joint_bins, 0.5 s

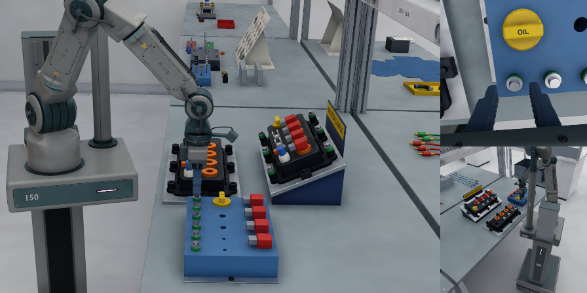R joints -22 29 38 118 -26 42 1, 322 348 102, 0 0 -100, 97 -26 0, 36. Torso joints 556. Base. Camera 1747 -28 780, -89 27 -36, 28 96 3

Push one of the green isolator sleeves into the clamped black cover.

120 138 119 130 118 116 137 84 128 128 128 128
